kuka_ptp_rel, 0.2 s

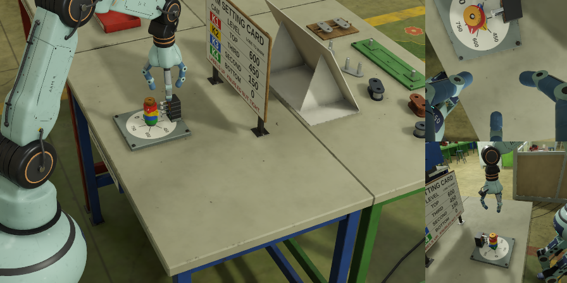R joints -11 16 97 -1 59 73, 470 91 207, 0 0 -100, 48 -88 0, 69, tips 0 -42 146, 37 21 146, -37 21 146. Torso joints 279. Base. Camera -449 -1136 1194, 53 59 -61, 75 -67 0

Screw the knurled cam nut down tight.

PTP_REL {A1 1.36, A2 -0.53, A3 0.61, A4 0.21, A5 -0.11, A6 -1.45}
GRIP(69.1)
